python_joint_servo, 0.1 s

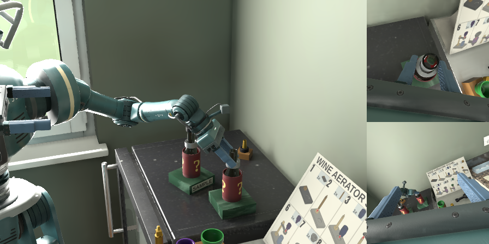R joints 64 24 -28 136 -123 70 41, 380 12 497, 51 86 -7, 84 -51 -18, 110. L joints -18 55 33 115 -141 76 34, 414 564 167, 57 36 -74, 53 -85 0, 40. Torso joints 489. Base. Camera 1215 -411 877, -65 63 -42, 70 71 -2
right.servo_j([1.116, 0.413, -0.495, 2.375, -2.145, 1.216, 0.719])
right.gripper.move(0.110)
left.servo_j([-0.321, 0.961, 0.573, 1.999, -2.469, 1.334, 0.590])
left.gripper.move(0.040)
torso.move(0.489)
base.move(0.000, 0.000, 0.000)

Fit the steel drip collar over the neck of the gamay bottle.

left.servo_j([-0.327, 0.949, 0.564, 1.994, -2.483, 1.315, 0.588])
left.gripper.move(0.030)
